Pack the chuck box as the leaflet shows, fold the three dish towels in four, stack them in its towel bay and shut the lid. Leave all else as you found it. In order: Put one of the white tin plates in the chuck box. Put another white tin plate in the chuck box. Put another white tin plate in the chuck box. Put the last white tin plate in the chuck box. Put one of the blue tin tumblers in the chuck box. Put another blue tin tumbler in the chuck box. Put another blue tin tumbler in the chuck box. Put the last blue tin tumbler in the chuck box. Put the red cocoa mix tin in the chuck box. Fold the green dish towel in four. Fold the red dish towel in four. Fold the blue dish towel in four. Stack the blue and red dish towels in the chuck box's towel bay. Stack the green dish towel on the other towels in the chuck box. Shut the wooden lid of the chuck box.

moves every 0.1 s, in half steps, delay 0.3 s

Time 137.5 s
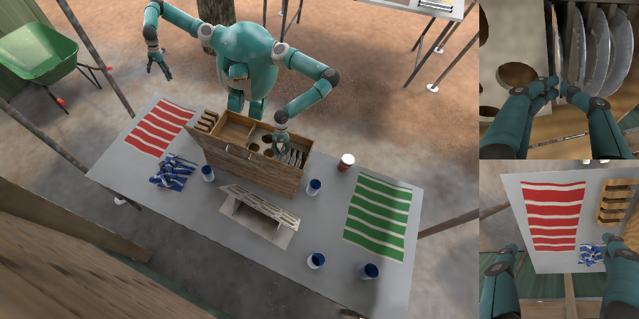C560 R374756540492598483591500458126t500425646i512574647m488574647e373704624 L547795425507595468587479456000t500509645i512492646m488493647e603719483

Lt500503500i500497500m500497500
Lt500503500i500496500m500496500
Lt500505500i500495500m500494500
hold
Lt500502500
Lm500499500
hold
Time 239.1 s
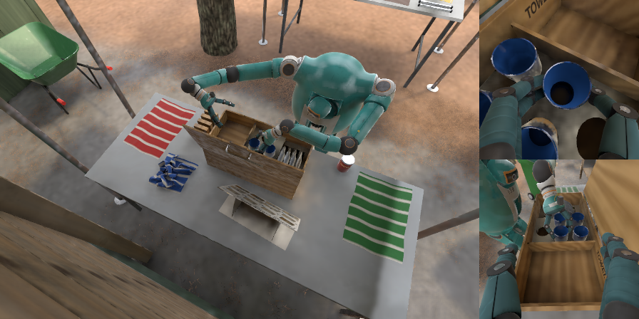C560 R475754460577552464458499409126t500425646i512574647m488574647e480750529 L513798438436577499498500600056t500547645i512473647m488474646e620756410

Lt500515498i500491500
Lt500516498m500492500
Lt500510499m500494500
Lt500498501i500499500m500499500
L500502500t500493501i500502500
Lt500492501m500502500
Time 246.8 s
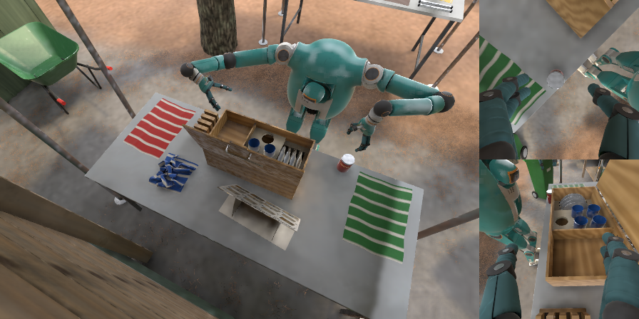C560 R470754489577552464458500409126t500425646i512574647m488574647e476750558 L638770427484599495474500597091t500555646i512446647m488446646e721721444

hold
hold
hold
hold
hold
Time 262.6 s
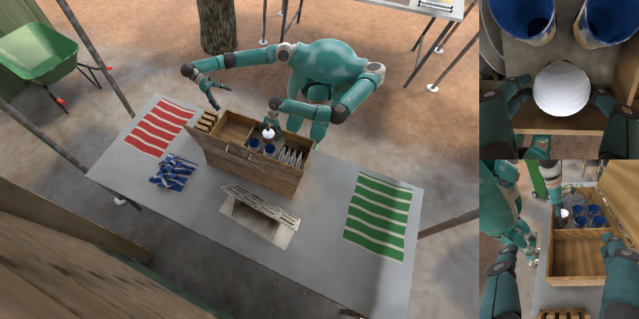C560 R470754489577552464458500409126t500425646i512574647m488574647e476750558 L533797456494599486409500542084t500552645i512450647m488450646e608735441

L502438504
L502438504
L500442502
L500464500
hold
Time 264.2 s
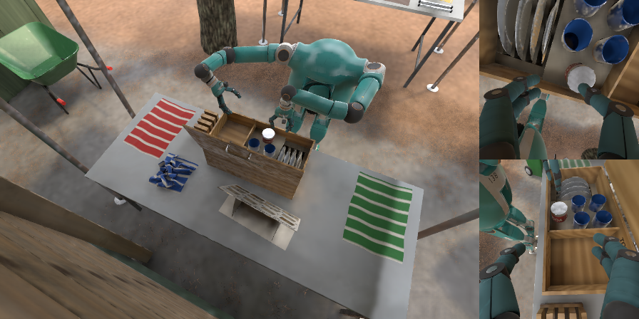C560 R486756478563572471457501410103t500439646i512559647m488559647e475742559 L548772451495599488401497513056t500538646i512464647m488465646e621722431

R567506456512504525500t500508500i500488500m500488500 L558484471506466500500t500491498i500508499m500507499
R569508456512504523500t500508500i500488500m500488500 L560486469506466500500t500497500i500503500m500502500
R569508458512504521500t500509500i500488500m500488500 L562488469504466502500t500491498i500506499m500506499
R569512460510504519500t500509500i500495500m500495500 L565492465504466500500t500502501i500497501m500497501
R571514462510504519500t500509500i500495500m500495500 L571496460504466500500i500497500
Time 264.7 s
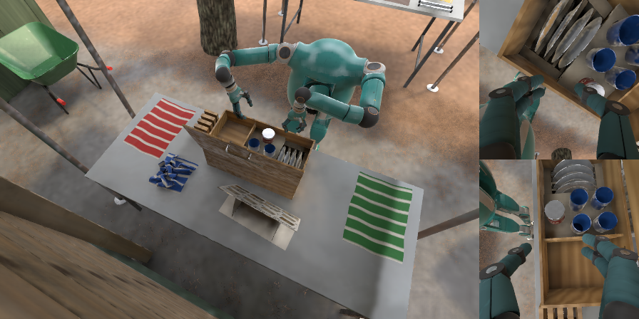C560 R503758467543588480455502411076t500449646i512542647m488542647e475738546 L563768443497600492402495481044t500532645i512470647m488470646e635722425

R571516462510504519500t500511500e522490420 L575502456504466500500t500505501
R571514460509504517500t500501500e524474424 L578504451504466500500
R571514462509506517500t500506499i500493499m500493499e528468425 L580504451506466498500
R571514462507506517500t500502500i500499500m500499500e536464425 L580504451504466498500
R571516462507504517500t500509499i500495499m500495499e544472420 L580504451504466498500
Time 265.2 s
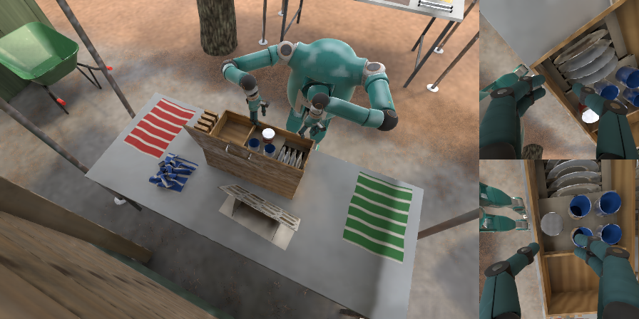C560 R522761456525596488452502412052t500462646i512531647m488531647e479737524 L582766433498600494413495451042t500530645i512471647m488470647e655722420

R571516462509504517500t500503500i500503500m500503500e552470420 L580504451504466500500
R571518462509506517500t500502500e558468421 L580506451504466500500
R567512464507506517500e561464431 L574502454502468498500
R541510481e539478459 L546502472502480498500
R514502495500500504500
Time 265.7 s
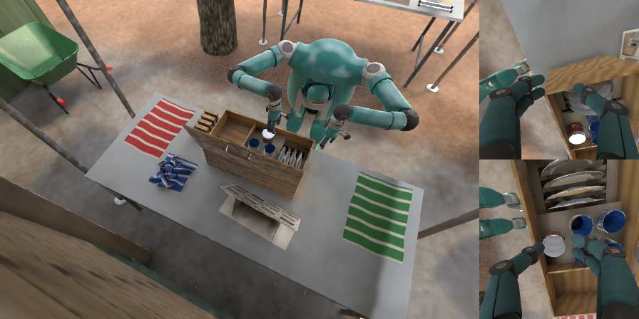C560 R540766446508600496448501415040t500469645i512527646m488527646e489729503 L604767420500600498433499426044t500531645i512470646m488470647e677723421

R496500500500500500500
R496500500
hold
R502500500 L502502500
R502500500 L502502500
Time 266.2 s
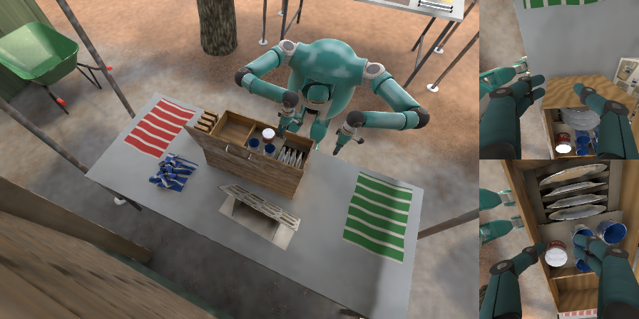C560 R549768442499600500446500416044t500469645i512530646m488530646e498723493 L614767414500600500446500416044t500531645i512470646m488470647e687723423

R502500500 L502502500
hold
hold
hold
B500502500
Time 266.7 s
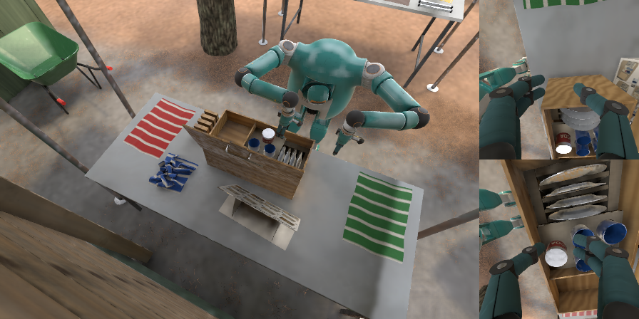C560 R550768442500600500445500416044t500469645i512530646m488530646e498724493 L614768414500600500445500416044t500531645i512470646m488470647e687723423

B500505500
B500508500
R502500498 B500511500
B499514500
B499518500
B499521500
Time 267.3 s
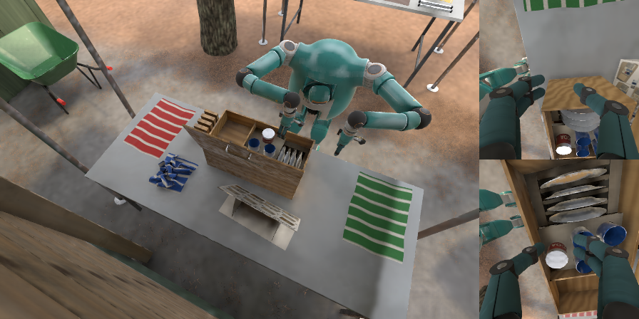C560 R552768440500600500445500416044t500469645i512530646m488530646e500723493 L616768413500600500445500416044t500531645i512470646m488470647e689723423

B499523499
L502502500 B499525499
B499528500
B499531500
B499533500
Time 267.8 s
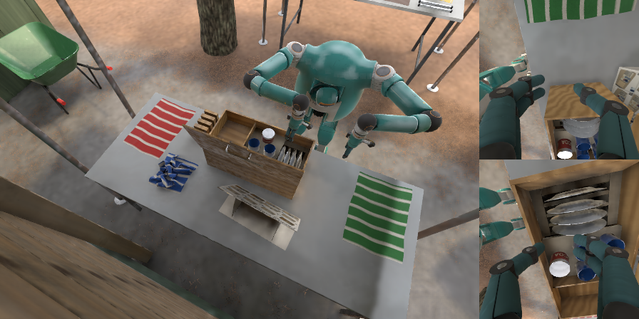C560 R562768436500600500445500416044t500469645i512530646m488530646e509724489 L626768409500600500445500416044t500531645i512470646m488470647e698723419

B499534499
B499535499
B498537500
B498538500
B498539500
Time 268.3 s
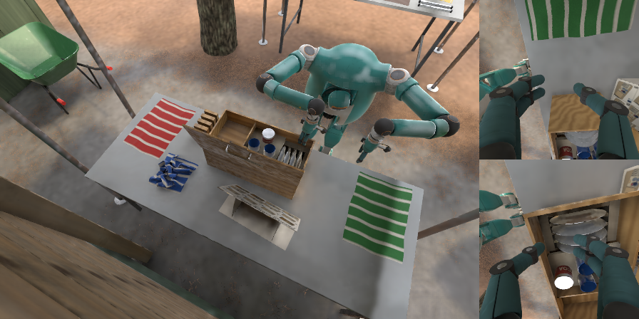C560 R578768430500600500445500416044t500469645i512530646m488530646e524724482 L642768402500600500445500416044t500531645i512470646m488470647e713723412

B499539499
B499539499
B499539499
B498539500
B498539500
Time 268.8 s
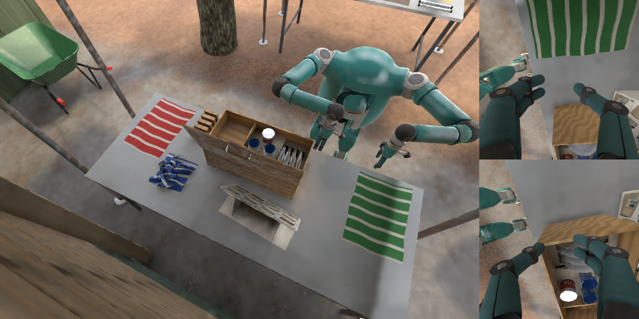C560 R597768422500600500445500416044t500469645i512530646m488530646e543723475 L661768394500600500445500416044t500531645i512470646m488470647e732723404

B498538500
B499536500
B499534499
B499533499
B499531500
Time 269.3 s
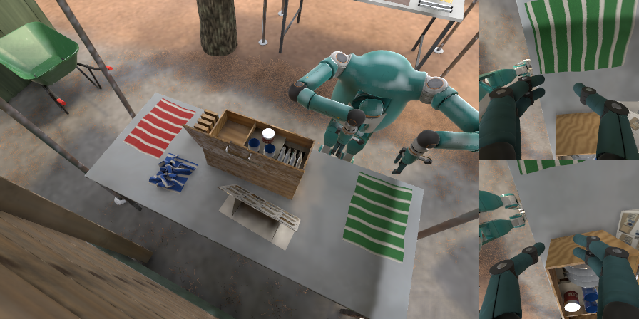C560 R616768414500600500445500416044t500469645i512530646m488530646e563723467 L681768386500600500445500416044t500531645i512470646m488470647e752723396

B499529500
B499526500
B499523500
B499521500
B499518499
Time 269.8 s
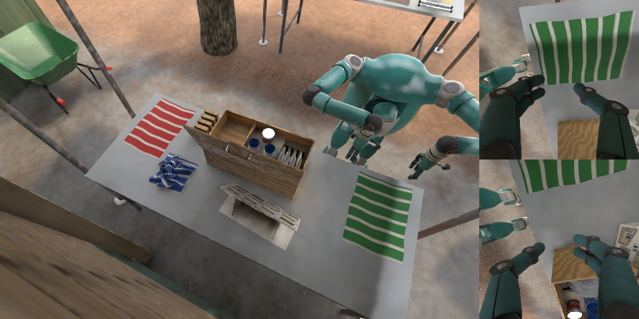C560 R632768407500600500445500417044t500469645i512530646m488530646e579723460 L696768380500600500445500417044t500531645i512470646m488470647e767723389

B499515499
B500512500
B500509500
B500505500
B500502501
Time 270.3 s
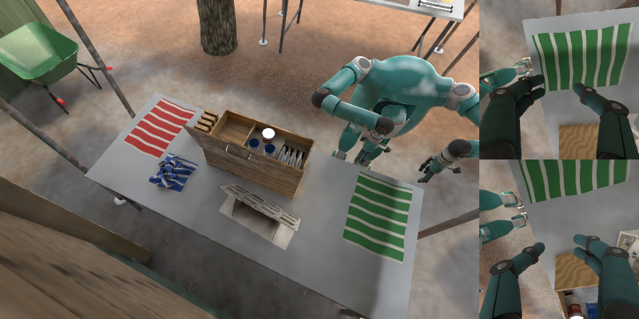C560 R641768403500600500445500417044t500469645i512530646m488530646e589723456 L705768376500600500445500417044t500531645i512470646m488470647e777723385

B500500512
B500500529
B500500543
B500500547
B500500539
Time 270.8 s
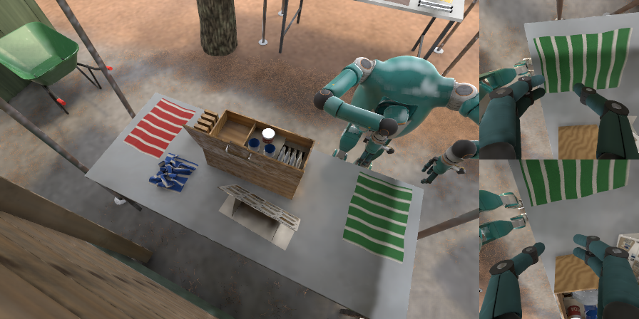C560 R644768401500600500447500415044t500469645i512530646m488530646e591723454 L709768375500600500447500415044t500531645i512470646m488470647e781723384

B500501522
hold
hold
B500500500
E489502
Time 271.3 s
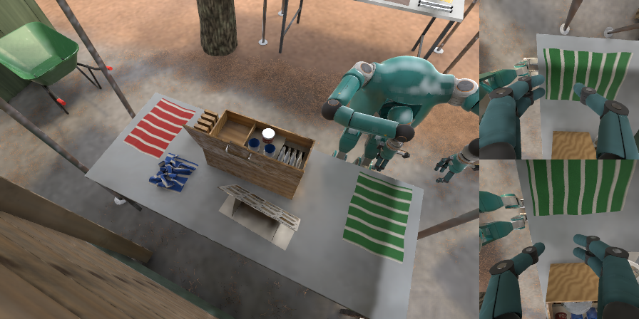C560 R657768394500600500458500409044t500469645i512530646m488530646e598723438 L724768377500600500458500409044t500531645i512470646m488470647e795723396

E470507
E452512
E452512
hold
hold
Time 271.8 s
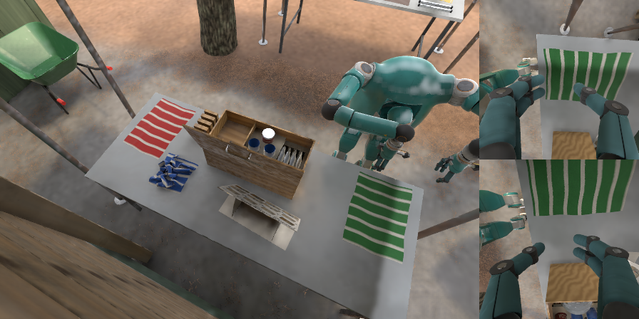C560 R657768394500600500458500409044t500469645i512530646m488530646e598723438 L724768377500600500458500409044t500531645i512470646m488470647e795723396

hold
hold
hold
hold
hold
R500530484t500501500i500499500m500499500 L493530479t500499500i500501500m500502499
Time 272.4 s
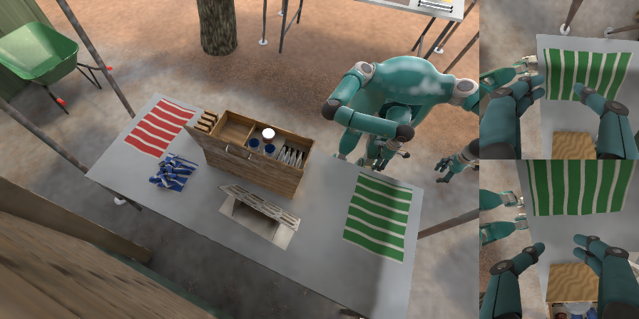C560 R657768394500600500458500409044t500469645i512530646m488530646e598724438 L724768377500600500458500409044t500531645i512470646m488470647e795723396

R499560468t500506499i500496500m500496500 L484560458t500494499i500504500m500505499
R500576462t500503500i500498500m500498500 L480574446t500497500i500502500m500503500
R500568460t500508498i500494499m500494499 L482570446t500493498i500505499m500506499
R501570464t500498500i500501500m500501500 L482570450t500501500i500500501m500499500
R501570464 L483572452i500499500
R500570462t500496501 L482572450
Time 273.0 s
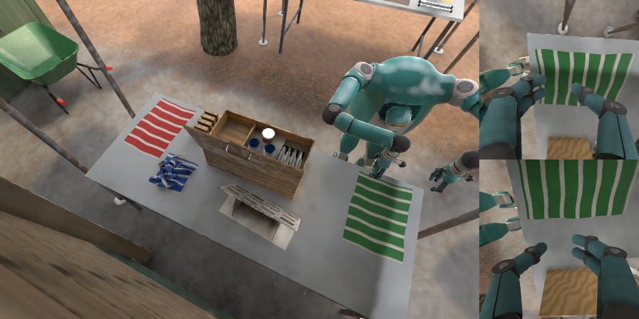C560 R657780387500600501458500409038t500473645i512527646m488527646e600729436 L721780368501600500458500409037t500528645i512472646m488473646e791728394

R500570462 L480572448t500502501i500499500
R500572462 L480570450
R501572464 L483570452
R501570464 L482572450
R499566466e533524489 L483566452
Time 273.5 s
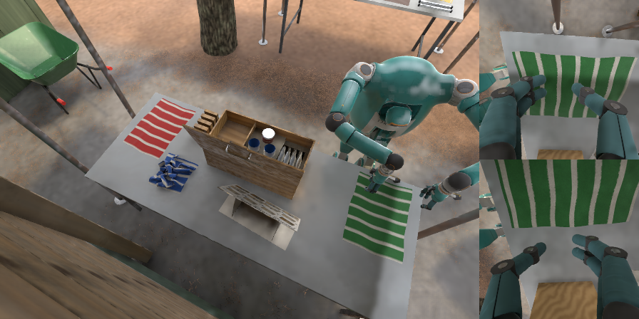C560 R657799377500600501458500409040t500471645i512528646m488528646e606739433 L716799354501600501458501409039t500529645i512472646m488473646e782739391

R499540478e521512493 L490540471
L497514490
hold
hold
hold
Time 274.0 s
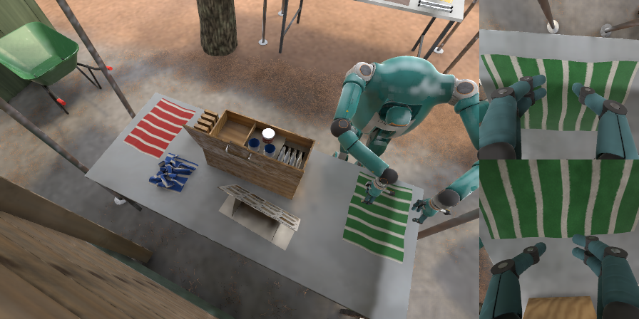C560 R657814369500600500458500409040t500471645i512528646m488528646e614747430 L712814343500600500458500409040t500529646i512472647m488472646e771747390

hold
L498498500
R498500500
L498498500
hold
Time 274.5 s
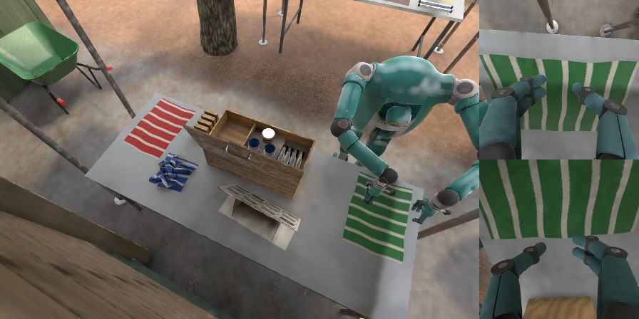C560 R657814369500600500458500409040t500471645i512528646m488528646e614747430 L712814343500600500458500409040t500529646i512472647m488472646e771747390

hold
R500504500 L500502500
R502522502504500499500e497540496 L500522502504500499500e503516491
R503548506506500499500e490586489 L501548506506500499500e511540478
R501566506e482612487 L503566506e520560471
R498550498e482606489 L500548498e522556472
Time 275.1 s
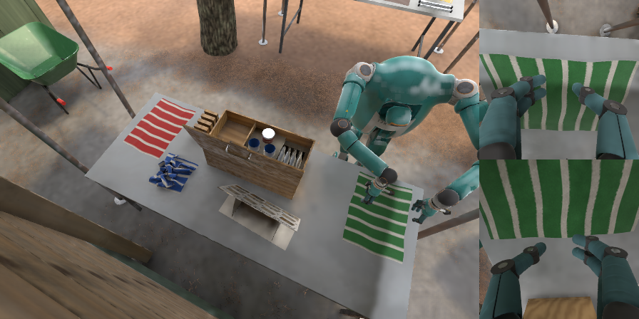C560 R657815369500600500458500409040t500471645i512528646m488528646e613747430 L712814343500600500458500409040t500529646i512472647m488472646e770747390

R499534496e491594491 L497532496e519550477
R500528498498500500500e495588491 L497524496496500501500e517548481
R499514496496500501500e497578490 L499510494496500501500e517542481
R499496494496500503500e503550493 L499492494496500503500e512522488
R499490496e506518497 L499488496
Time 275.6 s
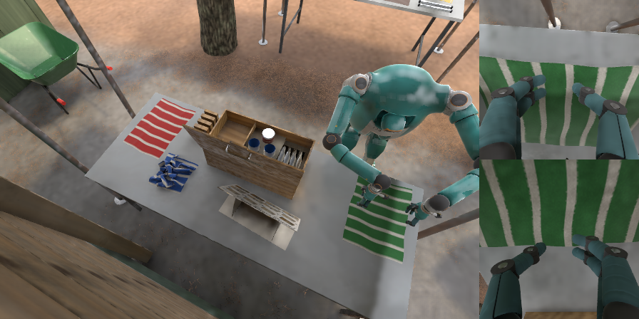C560 R657829370501600502458502409040t500471645i512528646m488528646e610773428 L712829344501600502458502409040t500529646i512472647m488472646e774761384

Re506500501
hold
hold
R485510468 L487514470
R470516434 L473522437502500498500
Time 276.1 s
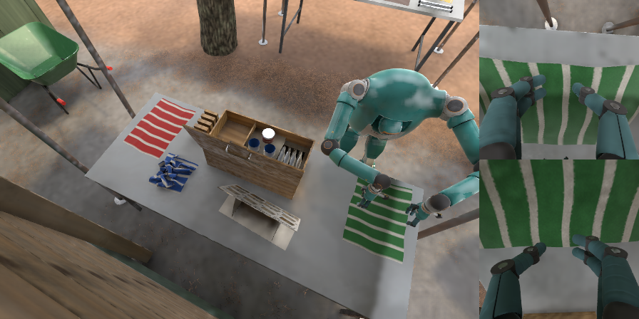C560 R657829369500600500458500409040t500471645i512528646m488528646e611784426 L712828343499600500458499409040t500529646i512472647m488472646e777766381

R462520419 L466526422
R465520426 L469524428
R477512455498502500500 L481516456
L494506485
R500500500498500500500
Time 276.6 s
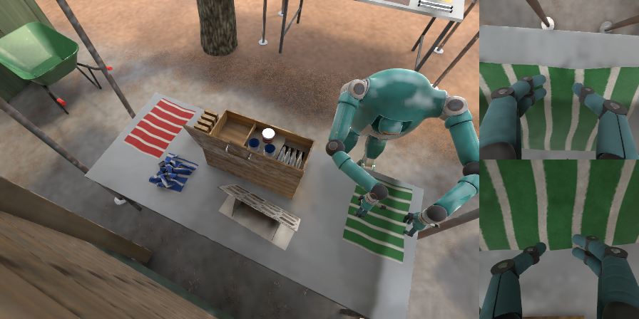C560 R650832356500600501458501409040t500471645i512528646m488528646e616781422 L706832331500600501458501409040t500529646i512472647m488472646e765767379

hold
R500502500 B501500500
B509499500
B524496500
B539494499
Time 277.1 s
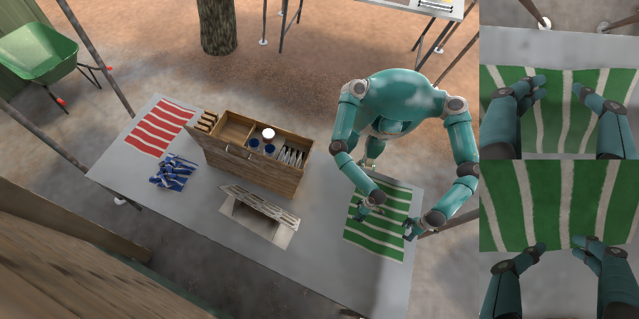C560 R649833352500600500457500410040t500471645i512528646m488528646e619778420 L705834327500600501458501409040t500529646i512472647m488472646e758768379

B548493499
B549493499
B542494500
B528496500
B512498500
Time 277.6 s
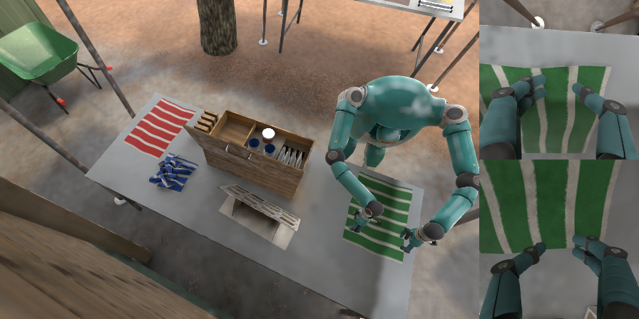C560 R641834336500600500457500410040t500471645i512528646m488528646e612779407 L697834311500600501458501409040t500529646i512472647m488472646e751768366

hold
hold
hold
hold
hold
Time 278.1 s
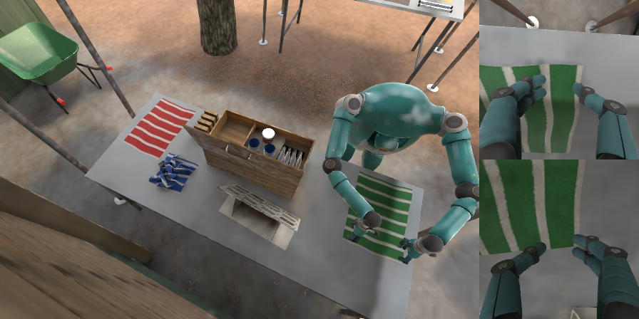C560 R637833327500600500457500410040t500471645i512528646m488528646e607778395 L693834302500600501458501409040t500529646i512472647m488472646e745768353

R500500500 L500500500
hold
hold
hold
R497522494 L499522496
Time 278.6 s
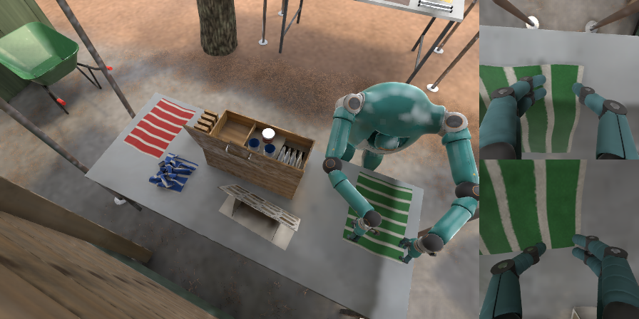C560 R637833327500600500457500410040t500471645i512528646m488528646e607778396 L693834302500600500458501409040t500529646i512472647m488472646e746768354

R497540490500498500500 L499540492
R497538492 L501538494
R497522496 L502520498498500500500
R500514500 L500514500
R500512502 L500512500
R500510500 L500514500
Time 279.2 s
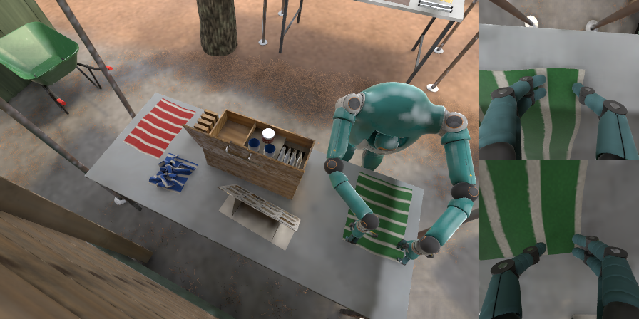C560 R636839326500600500458500409040t500471645i512528646m488528646e609780395 L692839301500600501458501409040t500529646i512472647m488472646e743770354

hold
hold
hold
R500502498 L500512502m500499501
R500506498 L500510502i500501501
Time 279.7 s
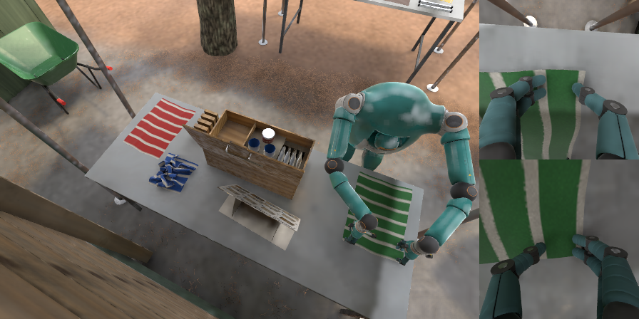C560 R636842326500600500458500409040t500471645i512528646m488528646e610781396 L692840301500600500458500409040t500529646i512472646m488472646e743771355

R500508498 L500508500
R500510498 L500506500i500500502
Ri500500501m500500501
hold
R500510500
Ri500501501
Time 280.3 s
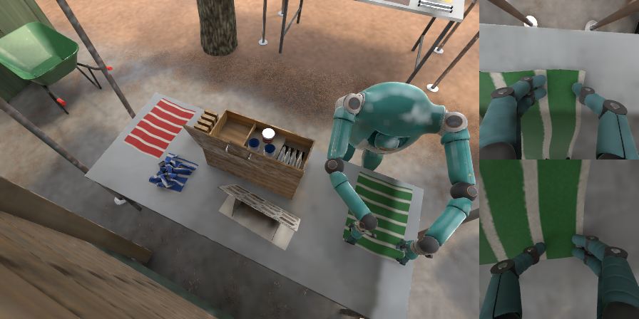C560 R636842326500600500458500409040t500471645i512528646m488528646e610781395 L692840301500600500458500409039t500529646i512472646m488472647e743771355

Rt500504500i500497500m500496500 Lt500496500i500505500m500504500
R500508500i500495500m500495500 L502506500t500495500i500506500m500505500
R498504500t500504500 L500504500t500495500m500506500
Rt500504500i500496500m500495500 L502504498t500495500i500505500m500505500
Rt500504500i500496500m500496500 Lt500495500i500505500m500505500
R500504502t500504500i500496500m500496500 Lt500495500i500505500m500505500
Rt500504500i500496500m500496500 Lt500495500i500505500m500505500
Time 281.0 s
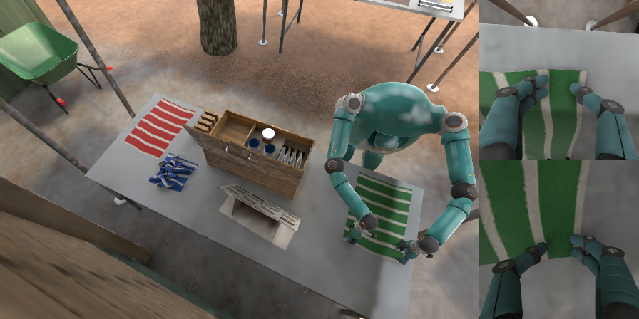C560 R636842326500600500458500409033t500474645i512524646m488524646e610781395 L693840301500600500458500409031t500525646i512477647m488476647e743771355

Rt500504500i500496500m500496500 Lt500495500i500505500m500505500
Rt500504500i500496500m500496500 L500504500t500495500i500505500m500505500
Rt500504500i500496500m500496500 Lt500494500i500505500m500506500
Rt500504500i500496500m500496500 Lt500494500i500506500m500506500
Rt500504500i500496500m500496500 Lt500494500i500506500m500506500
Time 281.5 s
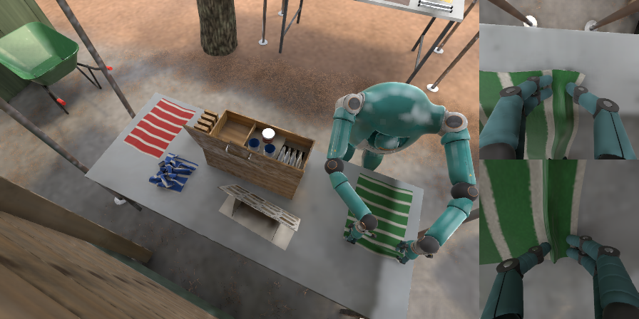C560 R636842326500600500458500409022t500479645i512519646m488518646e610781396 L692840301500600500458500409019t500518646i512482647m488483647e743771355

Rt500504500i500496500m500496500 Lt500494500i500506500m500506500
Rt500504500i500496500m500496500 Lt500494500i500506500m500506500
Rt500504500i500496500m500496500 Lt500494500i500506500m500506500
Rt500504500i500496500m500496500 Lt500493499i500506499m500507499
Rt500504500i500496500m500496500 Lt500498499i500507499m500508499
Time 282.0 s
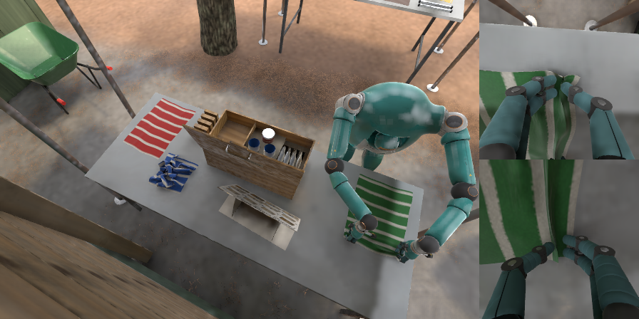C560 R636842326500600500458500409011t500485645i512513646m488512646e610781396 L692840301500600500458500409004t500511646i512488647m488491647e743771355

Rt500504500i500496500m500496500 Li500507500m500503499
Rt500505500i500496500m500496500 Li500506500
Rt500505500i500496500m500495500 Lt500491497i500504498m500507497
Rt500500499i500495500m500494500 Lt500480490i500510493m500516492
Rt500500499i500494499m500494499 Lt500471482i500517488m500524487
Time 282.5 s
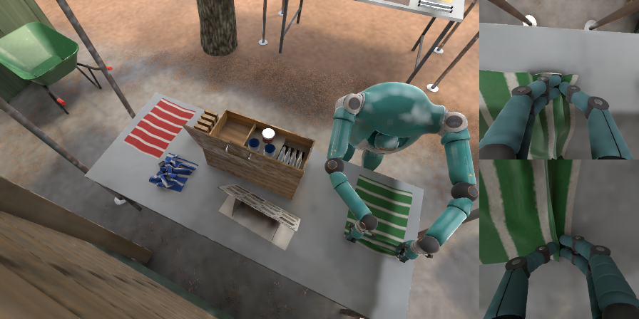C560 R636842326500600500458500409002t500489646i512508646m488508647e610781396 L692840301500600499458499409000t500509647i512496647m488494648e743771355

R498506500i500494499m500498499 Lt500469480i500519488m500526485
Rt500508497i500495498m500495497
Rt500519491i500488493m500487493
Rt500528485i500481489m500479489
Rt500529483i500480488m500478488
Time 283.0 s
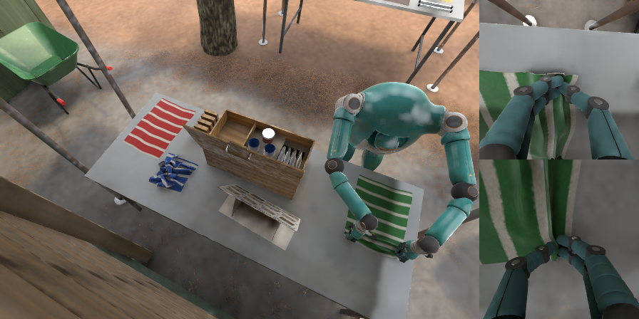C560 R636842326500600500458500409000t500487646i512504647m488505647e610781395 L692840301500600500458499409000t500508646i512499645m488494648e743771355

hold
hold
hold
R496502501
R496494501 L504496501
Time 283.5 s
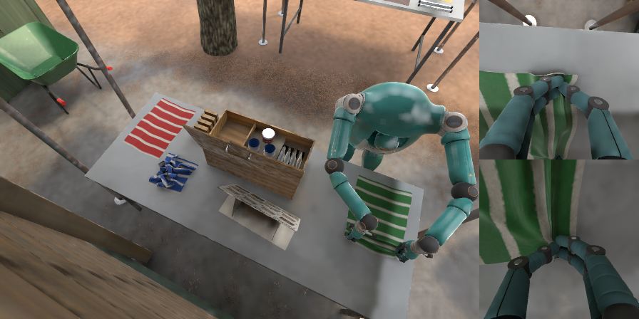C560 R637842326500600500458500409000t500492645i512503646m488503646e610781396 L692840301500600500458499409000t500508646i512499645m488494648e743771355

R498486502 L505488503
R501478504 L505478503
R501474508 L505472505
R504468512 L507468509
R504466514 L508466511
R504464514 L508464513
R506466513 L508464513
